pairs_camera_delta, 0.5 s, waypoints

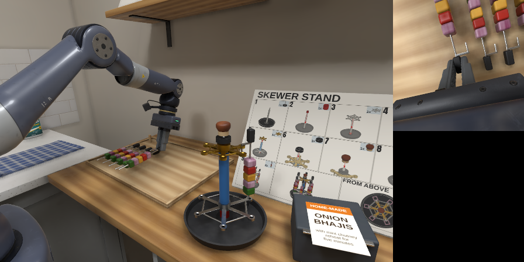R -133 60 830, -18 98 2, -76 -15 63, 13. Base. Camera 1272, -5 -95 -30

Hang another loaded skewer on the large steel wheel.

position x=+5 y=-43 z=-188 rotation rx=+19.1 ry=+3.4 rz=-15.6 grip=-6 | base forward=+0 left=+0 turn_left=+0.0
